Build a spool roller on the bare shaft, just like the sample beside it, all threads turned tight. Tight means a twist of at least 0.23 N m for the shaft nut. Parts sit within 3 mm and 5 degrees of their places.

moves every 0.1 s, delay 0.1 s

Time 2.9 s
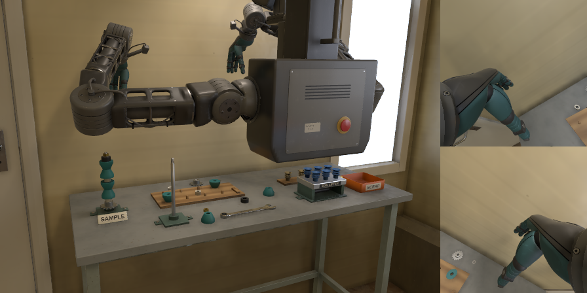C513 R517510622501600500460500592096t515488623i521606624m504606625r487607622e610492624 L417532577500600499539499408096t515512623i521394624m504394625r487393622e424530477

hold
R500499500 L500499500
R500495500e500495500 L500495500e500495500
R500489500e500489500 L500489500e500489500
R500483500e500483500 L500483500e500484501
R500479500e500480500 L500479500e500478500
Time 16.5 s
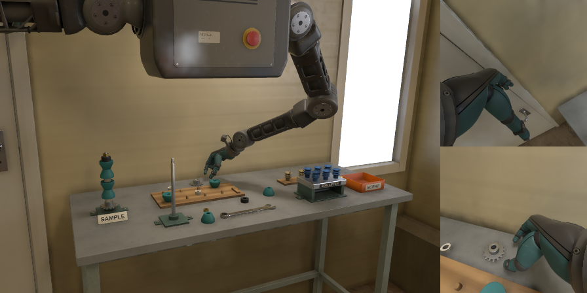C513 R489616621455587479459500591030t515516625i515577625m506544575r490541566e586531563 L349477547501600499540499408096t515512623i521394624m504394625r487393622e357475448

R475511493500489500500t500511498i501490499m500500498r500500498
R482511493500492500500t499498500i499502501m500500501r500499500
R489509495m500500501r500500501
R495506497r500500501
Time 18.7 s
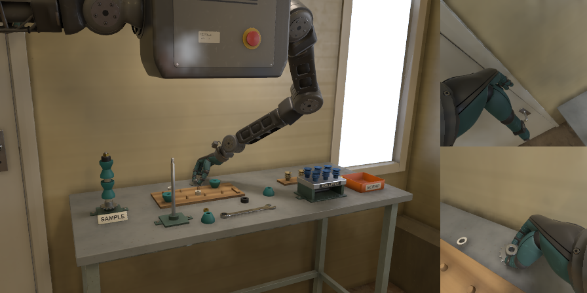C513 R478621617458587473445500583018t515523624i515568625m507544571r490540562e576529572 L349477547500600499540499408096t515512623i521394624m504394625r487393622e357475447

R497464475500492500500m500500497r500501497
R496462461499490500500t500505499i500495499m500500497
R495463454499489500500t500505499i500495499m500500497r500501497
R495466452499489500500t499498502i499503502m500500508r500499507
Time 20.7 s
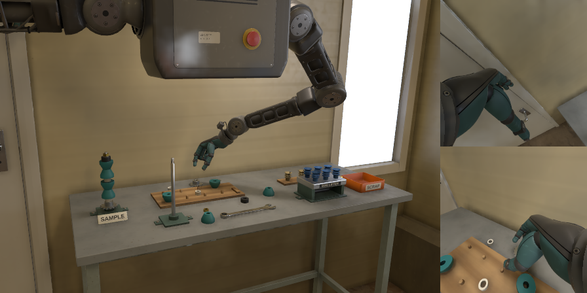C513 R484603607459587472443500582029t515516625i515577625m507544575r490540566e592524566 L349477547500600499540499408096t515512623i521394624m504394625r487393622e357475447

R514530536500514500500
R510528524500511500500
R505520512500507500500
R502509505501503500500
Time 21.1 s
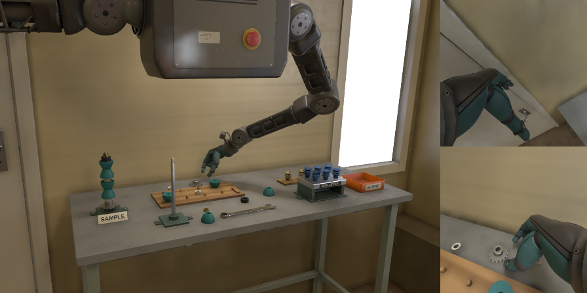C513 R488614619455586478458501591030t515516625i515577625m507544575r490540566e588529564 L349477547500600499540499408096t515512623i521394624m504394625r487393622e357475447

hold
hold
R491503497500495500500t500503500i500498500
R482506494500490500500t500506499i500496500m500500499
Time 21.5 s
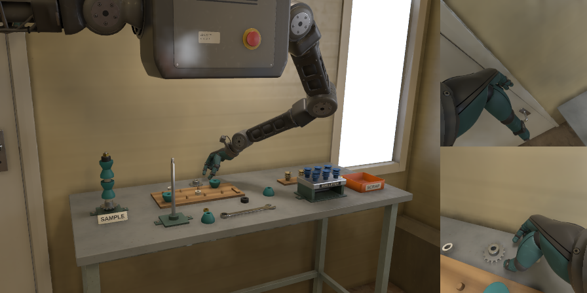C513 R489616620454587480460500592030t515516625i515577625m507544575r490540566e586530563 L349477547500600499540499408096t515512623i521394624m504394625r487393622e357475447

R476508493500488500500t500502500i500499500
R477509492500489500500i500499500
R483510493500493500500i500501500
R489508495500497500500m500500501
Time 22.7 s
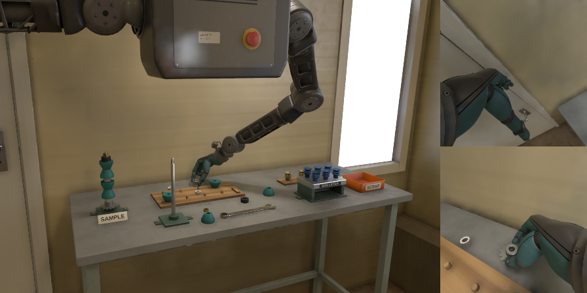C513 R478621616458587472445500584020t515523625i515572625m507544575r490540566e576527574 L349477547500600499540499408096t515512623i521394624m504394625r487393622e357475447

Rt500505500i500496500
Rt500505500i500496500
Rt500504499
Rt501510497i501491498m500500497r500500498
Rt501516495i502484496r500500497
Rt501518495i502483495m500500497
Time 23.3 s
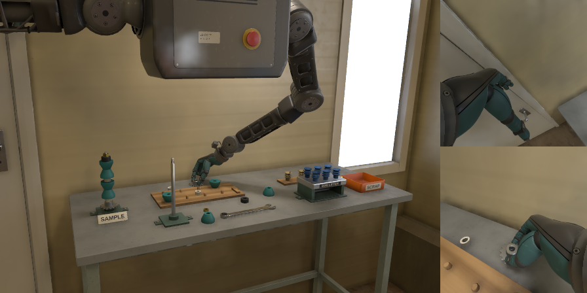C513 R478621616458587473445500583017t515525625i515570626m507544573r490540565e576527574 L349477547500600499540499408096t515512623i521394624m504394625r487393622e357475447

R500499500m500500497r500500497
R500490498500499500500m500500497r500500497
R499480494500497500500t502518495m500500497
R498469482500494500500m500500497r500500497
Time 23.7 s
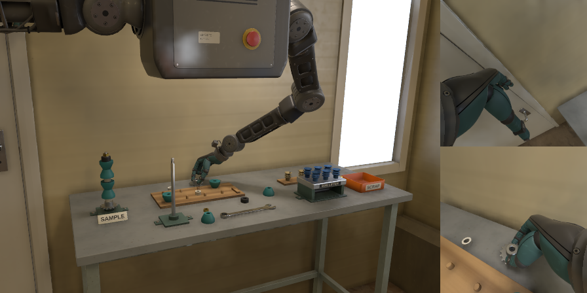C513 R478619615458587472444500583017t514525625i515570626m507544569r490540561e577527574 L349477547500600499540499408096t515512623i521394624m504394625r487393622e357475447

R497463469500491500500
R496461458500489500500m500500497r500501497e525486497
R496463455500489500500e522486498
R495465453499489500500m500500497r500501498
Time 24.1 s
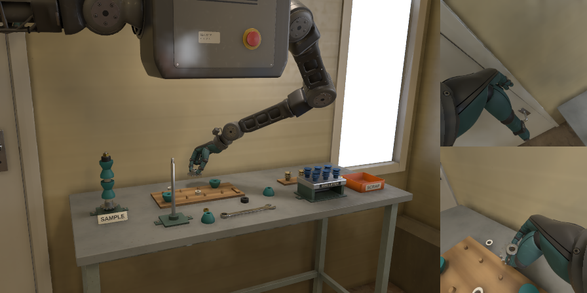C513 R477604602462587468434500575017t515525625i515570626m507544566r490541558e586523572 L349477547501600499540499408096t515512623i521394624m504394625r487393622e357475447

R495467451499489500500
R494468451500488500500
R494469450500488500500m500501498r500501499
R494469450499488500500
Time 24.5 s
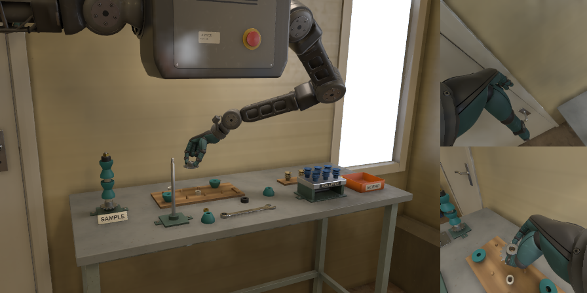C513 R475589580469587462422500563017t515525625i515570626m507544563r490542557e594519570 L349477547501600499540499408096t515512623i521394624m504394625r487393622e357475447

R494470450499489500500
R493470450500489500500
R493470449500489500500
R493470449499489500500
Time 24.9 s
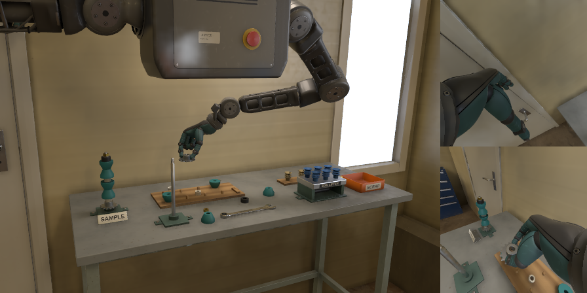C513 R472577559475587457413500550017t515525625i515570626m507545562r490542556e595518569 L349477547500600499540499408096t515512623i521394624m504394625r487393622e357475447

R492471452499489500500
R492475459499490500500
R493480468500493500500e489506504
R496489482500496500500
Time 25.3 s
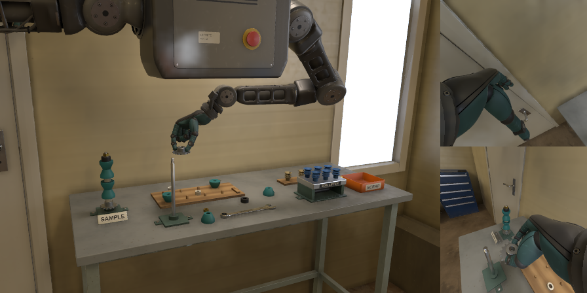C513 R470568543481587454408500539017t515525625i515570626m507545562r490542556e593521569 L349477547500600499540499408096t515512623i521394624m504394625r487393622e357475447

hold
hold
hold
R496500490
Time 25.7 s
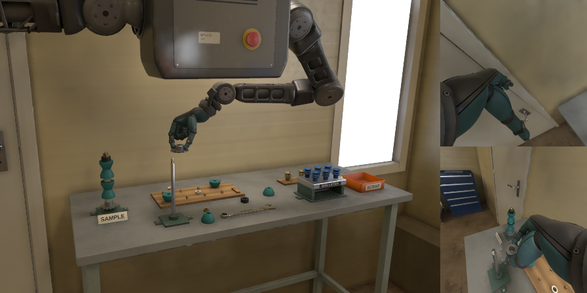C513 R469566540482587454407500537017t515525625i515570626m507545562r490542556e591522570 L349477547500600499540499408096t515512623i521394624m504394625r487393622e357475447

R492501479
R489503471
R490505473
R493507482
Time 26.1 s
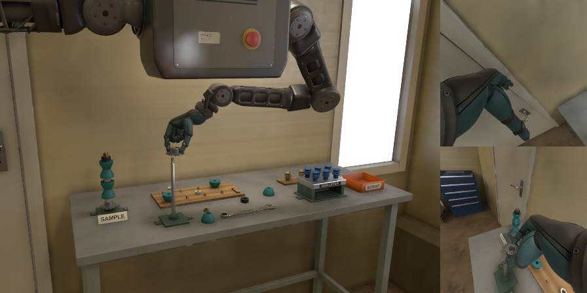C513 R466567532482587454407500537017t515525625i515570626m507545562r490542556e588526567 L349477547500600499540499408096t515512623i521394624m504394625r487393622e357475447

R497511492
R500514499
R501516500
R500518500
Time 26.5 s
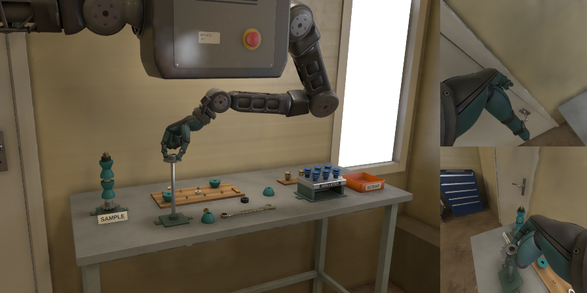C513 R465571528482587454407500537017t515525625i515570626m507545562r490542556e586530564 L349477547500600499540499408096t515512623i521394624m504394625r487393622e357475447

R500521500
R500531500
R500540500
R500545500
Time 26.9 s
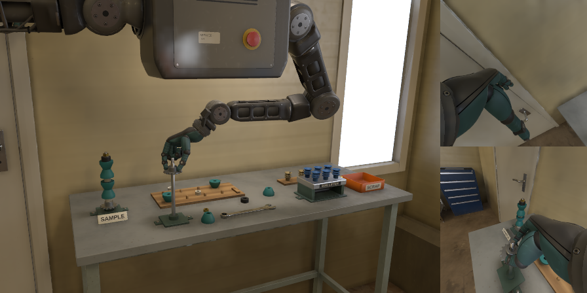C513 R465582528482587454407500537017t515525625i515570626m507545562r490542556e586532562 L349477547500600499540499408096t515512623i521394624m504394625r487393622e357475447

R500546500
R501547500
R500546500e490508496
R501543500e489507497
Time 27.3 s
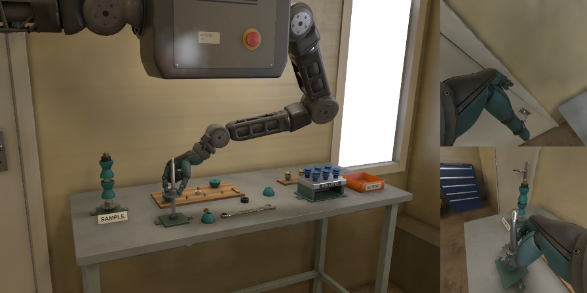C513 R465601528482587454407500537017t515525625i515570626m507545562r490542556e584535558 L349477547500600499540499408096t515512623i521394624m504394625r487393622e357475447

R500538500e489507496
R501527500e492506495
R500517500e495504497
Re498502499
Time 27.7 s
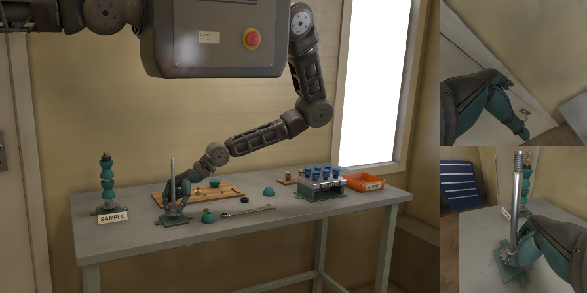C513 R465615528482587454407500537017t515525625i515570626m507545562r490542556e579538557 L349477547500600499540499408096t515512623i521394624m504394625r487393622e357475447

R500502500
R501501500
hold
Rr500501500
Rt501512497i502488497m500499503r500500502
Rt500501499i500498499m500498507r500499505
Rt500493500i500505500m499499507r500496508
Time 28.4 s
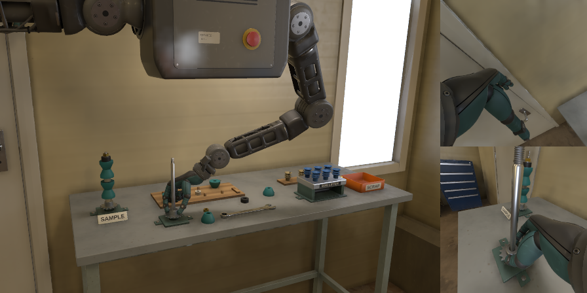C513 R465616528481587454407500537017t515525625i515570626m507545563r490543556e579539557 L349477547500600499540499408096t515512623i521394624m504394625r487393622e357475447

R500501500t499492500i499506500m499499508r500498507
Rt500492500i500507500m500500506r500499505
Rt500497500i499507500m500500502
Ri499507500m500501502
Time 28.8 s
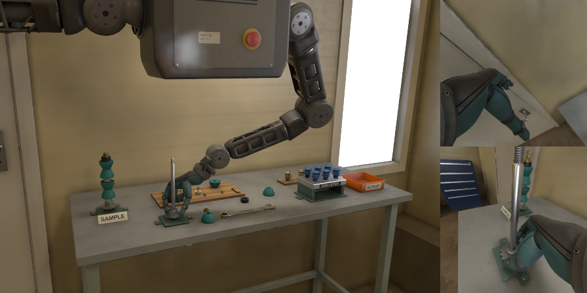C513 R465616528482587454407500537024t515519624i516572625m506543572r490540565e579539557 L349477547500600499540499408096t515512623i521394624m504394625r487393622e357475447

Ri499508501r500500501
R499500501
R500500503i499508501
R502497509500505500500i499509501
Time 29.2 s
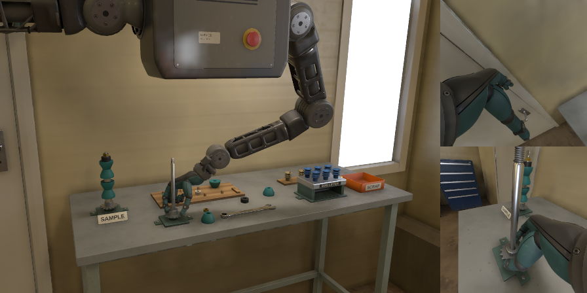C513 R465616528482587454407500537026t515518624i516573625m506544574r490540566e579539557 L349477547501600499540499408096t515512623i521394624m504394625r487393622e357475447

R506494517500510500500
R512491523500515500500i500499500
R516490529500518500500i500495500
R517491532500519500500
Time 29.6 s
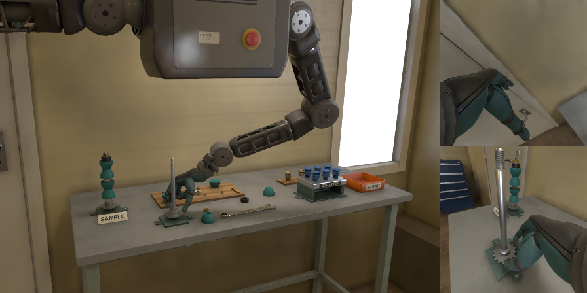C513 R467614534476587456412500548030t515518624i515581626m506544574r490540566e584538552 L349477547501600499540499408096t515512623i521394624m504394625r487393622e357475447

R517492532500519500500
R517493532500520500500
R517494532500520500500
R518496532501520500500
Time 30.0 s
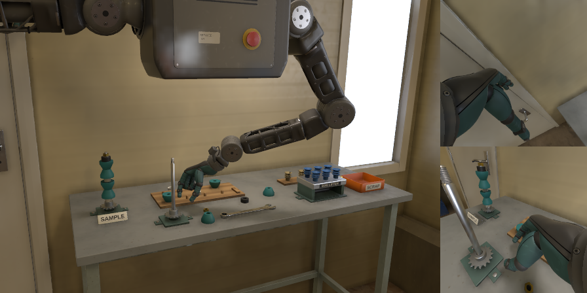C513 R474611548465586464428501570028t515518624i515577626m506544574r490540566e593537542 L349477547501600499540499408096t515512623i521394624m504394625r487393622e357475447

R518497532501520500500
R518498531500519500500
R517498532500519500500
R517499533501520500500
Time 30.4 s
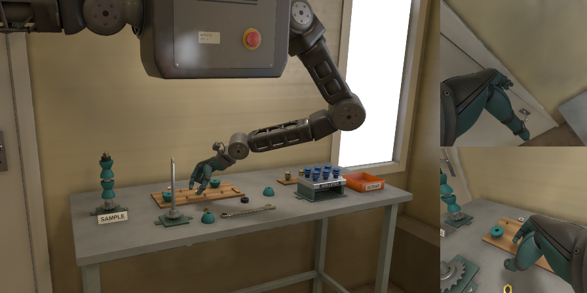C513 R481609561457586474450501587028t515518624i515577626m506544574r490540566e597536531 L349477547501600499540499408096t515512623i521394624m504394625r487393622e357475447

R518502531501520500500
R518505530500520500500
R517507530500519500500
R513511523500516500500e486508480
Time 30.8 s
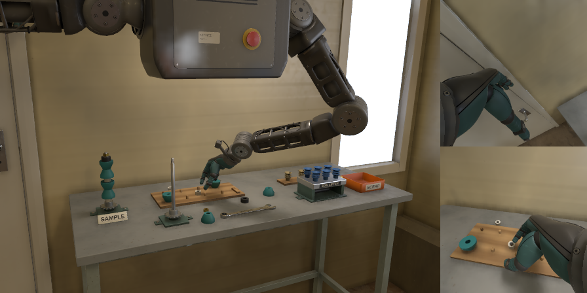C513 R488610575451586487476500597028t515518624i515577626m506544574r490540566e596538520 L349477547501600499540499408096t515512623i521394624m504394625r487393622e357475447

R508513514501512500500e485508483
R504509507501507500500
hold
R500500501
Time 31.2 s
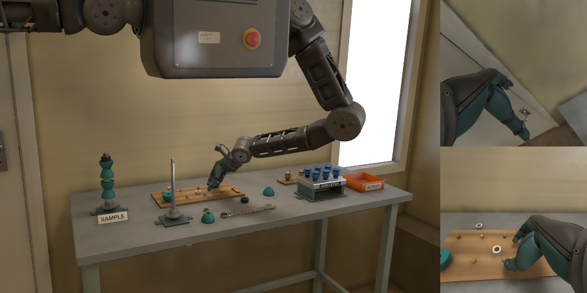C513 R492614582450586496493500600028t515518624i515577626m506544574r490540566e591541514 L349477547500600499540499408096t515512623i521394624m504394625r487393622e357475447

hold
R498501499500501500500t500504500i500495500
R492503498500505500500i501494499r500500499
R485505497500510500500t500504500i500495500r500501500
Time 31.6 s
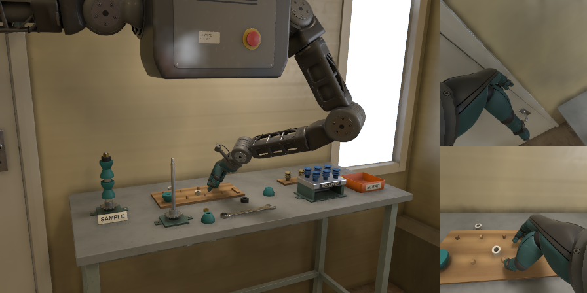C513 R492614582450586497494500600027t515518624i515576626m506544574r490540566e590541513 L349477547500600499540499408096t515512623i521394624m504394625r487393622e357475447

R479508496500512500500t500505499i500493499r500500499
R479510497500511499500t500499500i499500500r500500501
R483510499500507499500t500499500i500501500
R488508500500503500500t500499500
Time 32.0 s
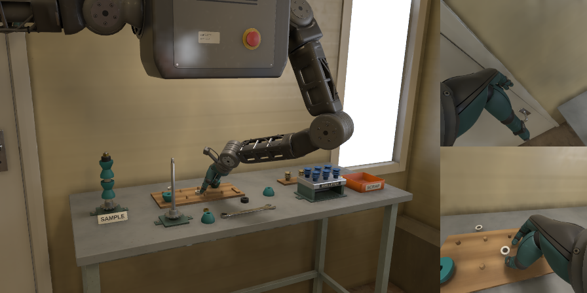C513 R485617581450587504508500600018t515523624i515569625m506544574r490540566e577546503 L349477547500600499540499408096t515512623i521394624m504394625r487393622e357475447

R494505501500501500500
hold
hold
hold
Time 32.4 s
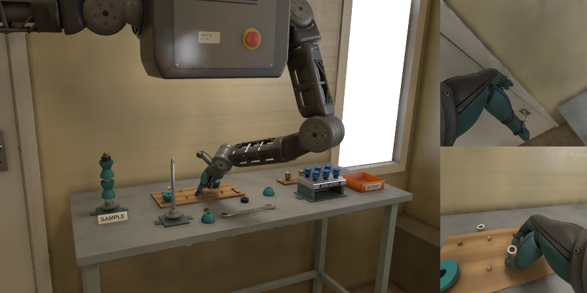C513 R482619581450587505511500599020t515522624i515571626m506544574r490540567e571547502 L349477547500600499540499408096t515512623i521394624m504394625r487393622e357475447

Rt500504500i500495500
hold
Ri500494500
Rt500503501i500494500
Rt500503501i500494500
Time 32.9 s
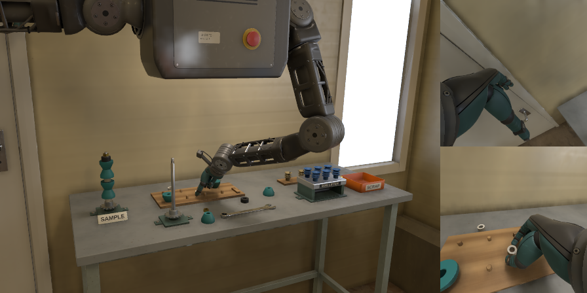C513 R482619581450587505511500599015t515526624i515567626m506544574r490540567e571547502 L349477547500600499540499408096t515512623i521394624m504394625r487393622e357475447

Rt500504500i500494500
Rt500506500i501494500
Rt500504499i501496499r500500499
Rt500511497i501490496m500500498r500500498
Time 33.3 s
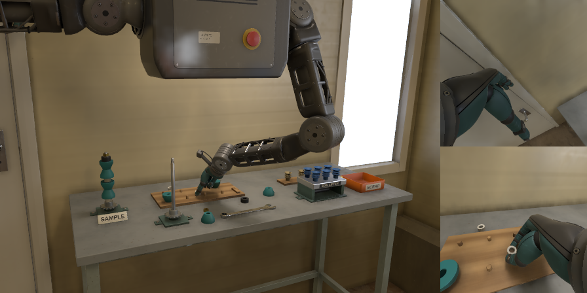C513 R482619581450587505511500599010t515528625i515562626m506544574r490540567e571547502 L349477547500600499540499408096t515512623i521394624m504394625r487393622e357475447

Rt501517495i502484494m500500497r500500497
R500499500t501519494i502483494r500500497
R500493500i503483494m500500497r500500497
R500485499500499500500m500500497r500500497
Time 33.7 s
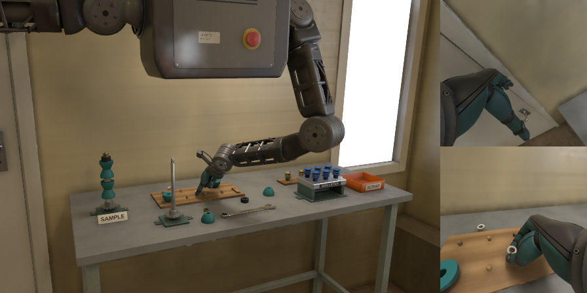C513 R482619581450587505511500599008t515529625i515560625m506544572r490540564e571547502 L349477547500600499540499408096t515512623i521394624m504394625r487393622e357475447

R500477496500494500500m500500497r500500497e519496509
R498471492500489500500m500500497r500500497e530493517
R497466485500484500500e536490523
R495464476500481500500m500500497r500501497e537487524
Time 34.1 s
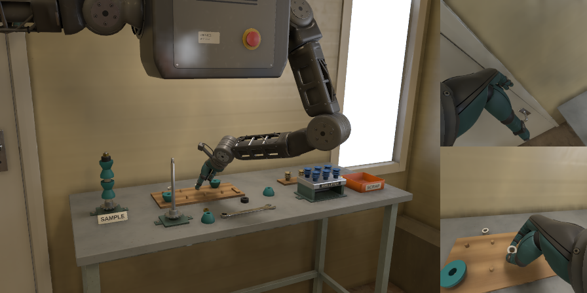C513 R482611580450587502504500600008t515530624i516561626m506544568r490540560e578546505 L349477547500600499540499408096t515512623i521394624m504394625r487393622e357475447

R494465471500479500500e535485526
R493466470500479500500m500500497r500501498e530485527
R492467469499480501500e526486528
R492468467499480501500m500500497r500501499
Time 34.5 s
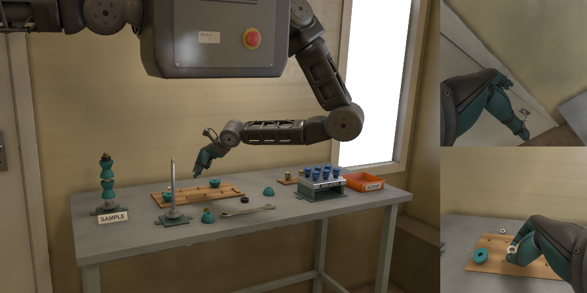C513 R479595567452587487473500596008t515530624i516561626m506544565r490541557e594539517 L349477547500600499540499408096t515512623i521394624m504394625r487393622e357475447

R492469467499479500500
R491469467500479500500
R490470467500480500500
R489470465499480500500
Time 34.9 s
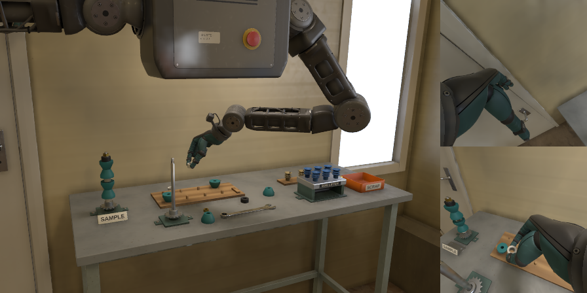C513 R476582553458587474447500585008t515530624i516561626m506544563r490542556e599535528 L349477547500600499540499408096t515512623i521394624m504394625r487393622e357475447

R488471466499480500500
R488472467500480500500
R489476472500483500500
R490481478499486500500
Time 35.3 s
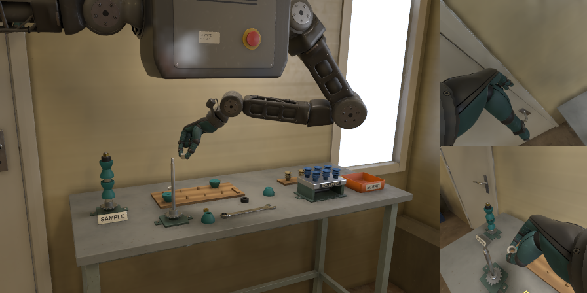C513 R472570538467587463426500567008t515530624i516561626m506544563r490542556e597536536 L349477547500600499540499408096t515512623i521394624m504394625r487393622e357475447

R493490488499492500500
hold
hold
hold
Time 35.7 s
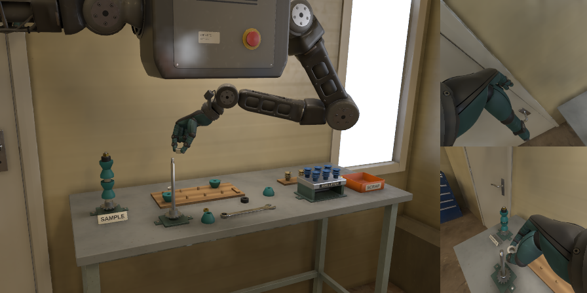C513 R470567534471587460420500559008t515530624i516561626m506544563r490542556e594537538 L349477547500600499540499408096t515512623i521394624m504394625r487393622e357475447

hold
hold
R492501492
R486503486t503518495m500501500r500501499
R486507485
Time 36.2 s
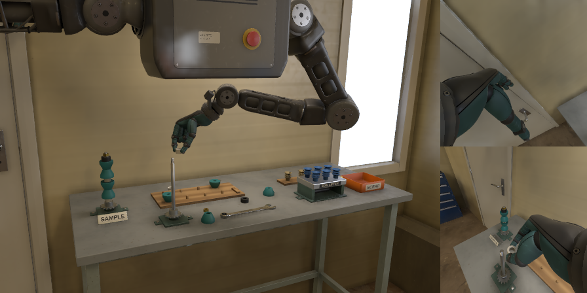C513 R469567533471587460420500559008t515530624i516561626m506544563r490542556e594538538 L349477547501600499540499408096t515512623i521394624m504394625r487393622e357475447

R492511491
R497513497
R499514499
R500515500
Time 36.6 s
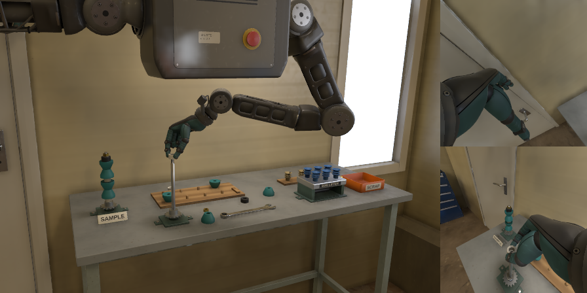C513 R465571529471587460420501560008t516530625i516561626m506545562r490543555e590541534 L349477547500600499540499408096t515512623i521394624m504394625r487393622e357475447

R501518500
R500525500e502499501
R500534500
R500540500
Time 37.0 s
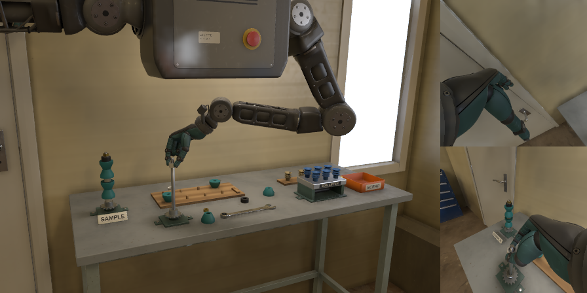C513 R465578529471587460420500560008t516530625i516560626m506545562r490543555e590541533 L349477547500600499540499408096t515512623i521394624m504394625r487393622e357475447

R500544500
R500545500
R500545500
R500541500
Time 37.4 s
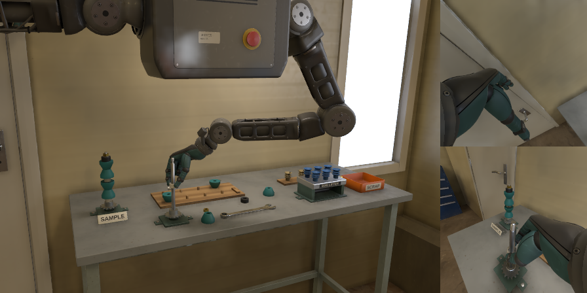C513 R465596529471587460420500559008t516530625i516560626m506545562r490543555e589542532 L349477547500600499540499408096t515512623i521394624m504394625r487393622e357475447

R500536500t501518494
R500525500
R500516500
R500507501
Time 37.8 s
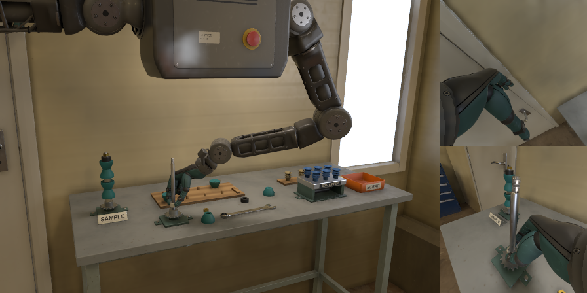C513 R465610529470587460420500559008t516530625i516561626m506545562r490543555e586543530 L349477547500600499540499408096t515512623i521394624m504394625r487393622e357475447

hold
R500501500
hold
Rt500513496i502486495
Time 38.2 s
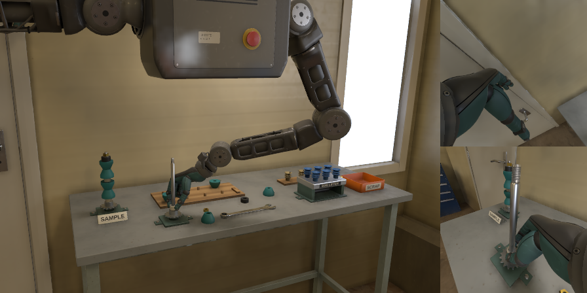C513 R465612529470587460420500560008t516530625i516561626m506545562r490543555e586544530 L349477547500600499540499408096t515512623i521394624m504394625r487393622e357475447

Rt500505499i501495499
R500501500t500499500i500501500
Rt500497500i500504500
Rt500495500i499505500
R500500500t499484499i499518499m500498503r500498504
Rt499481500i499522500m500497505r500497506
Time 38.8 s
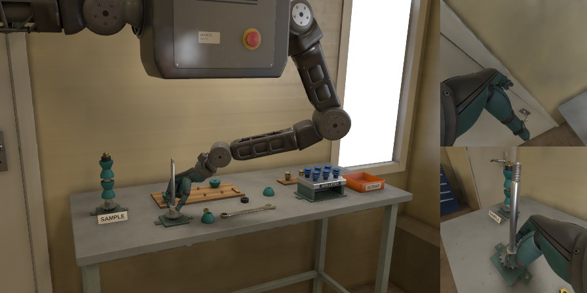C513 R465612529471587460420500560015t516525625i515565626m506545563r490543555e586544530 L349477547500600499540499408096t515512623i521394624m504394625r487393622e357475447

Rm500500507r500498508
Rt500493500i500508500m500501507
Rm500501506r500500504
Rm500500504r500500503
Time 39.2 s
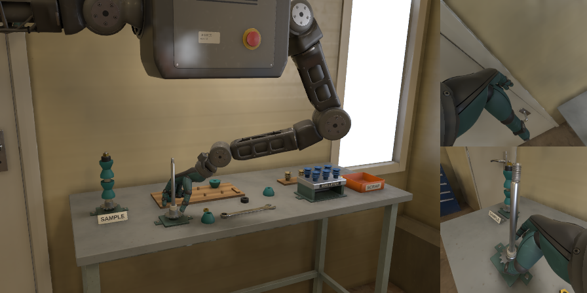C513 R465612529471587460420500560041t515509625i515585625m507544572r490541564e586544530 L349477547500600499540499408096t515512623i521394624m504394625r487393622e357475447

hold
Rm500500501
hold
R502499502
R507496507
R515492514
